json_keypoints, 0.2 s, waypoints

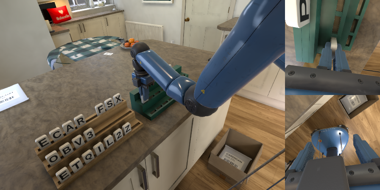R 446 -121 116, 4 1 -100, 0 -100 -1, 94. L 523 339 95, 0 0 -100, -90 -44 0, 11. Base. Camera -85 509 549, 79 -21 -57, -31 -95 -8
{"right": {"points": [440.4, -122.0, 235.5, 445.6, -63.5, 116.3, 445.6, -177.5, 114.9]}, "left": {"points": [523.7, 338.6, 215.2, 509.7, 331.9, 95.2, 537.3, 345.4, 95.2]}, "base": [0.0, 0.0, 0.000]}

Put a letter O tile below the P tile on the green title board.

{"right": {"points": [440.7, -121.9, 235.4, 445.9, -63.4, 116.2, 445.9, -177.4, 114.8]}, "left": {"points": [524.1, 338.7, 213.8, 501.5, 327.7, 93.8, 546.1, 349.6, 93.7]}}
